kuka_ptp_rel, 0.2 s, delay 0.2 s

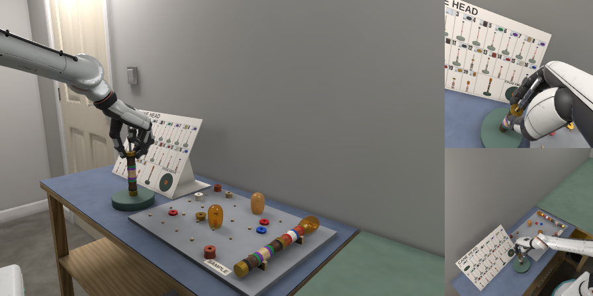R joints -31 -11 116 -23 43 32, 516 281 178, -1 26 -97, 100 0 -1, 21, tips 22 46 176, 34 87 178, 9 89 179, -15 60 80, -31 59 72. Torso joints 328. Base. Camera 220 -689 429, 54 80 -24, 83 -56 0

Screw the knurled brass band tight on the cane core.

PTP_REL {A1 -5.39, A2 2.82, A3 -2.57, A4 -13.34, A5 11.97, A6 18.15}
GRIP(5.5)
